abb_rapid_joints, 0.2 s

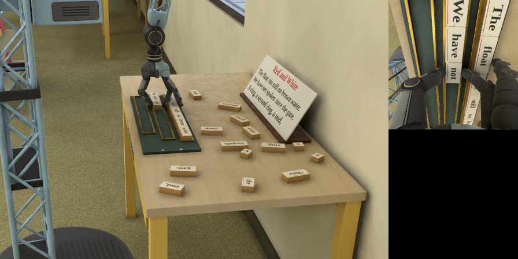R joints -24 68 8 122 34 -14 3, 451 241 37, 4 1 -100, 98 -17 4, 31, tips 0 -28 176, 30 96 176, 0 26 178, -30 94 177. Torso joints 785. Base. Camera -131 -1734 754, 33 87 -38, 94 -35 2
MoveAbsJ [-24.3,68.0,7.7,121.6,34.4,-14.3,3.0], vmax, fine, tool0;
g_MoveTo 30.8;
Set_thumb [0.0,-28.0,175.5];
Set_index [30.3,95.6,176.4];
Set_middle [0.0,26.1,177.6];
Set_ring [-30.3,94.1,176.5];
Set_torso [784.5];
Set_base [0.0,0.0,0.0];

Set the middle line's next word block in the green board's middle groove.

MoveAbsJ [-24.3,68.1,7.8,121.5,34.3,-14.3,3.1], vmax, fine, tool0;
g_MoveTo 32.2;
Set_thumb [0.0,-29.1,175.5];
Set_index [30.3,95.5,176.4];
Set_middle [0.0,27.1,177.6];
Set_ring [-30.3,94.9,176.1];
